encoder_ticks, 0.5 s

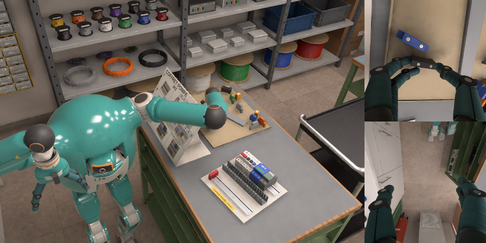R joints 140 78 -73 99 128 -116 -28, 377 -225 385, 0 0 -100, 0 100 0, 126, tips 0 -75 146, 12 74 147, -12 74 147. L joints 117 48 116 127 96 57 -55, 98 612 37, -10 23 -97, -11 96 24, 37, tips 0 28 144, 12 -34 146, -12 -18 143. Torso joints 439. Base. Camera 1054 -276 1215, -60 43 -67, 56 83 2
3642,2932,1213,3171,3509,731,1730,126,0,-75,146,12,74,147,-12,74,147,3380,2598,3363,3491,3141,2697,1427,37,0,28,144,12,-34,146,-12,-18,143,439,0,0,2048

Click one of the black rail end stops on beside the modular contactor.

3642,2932,1214,3171,3509,730,1729,126,0,-75,146,12,74,147,-12,74,147,3389,2591,3346,3493,3126,2704,1438,19,0,12,141,12,-11,141,-12,-15,143,439,0,0,2048
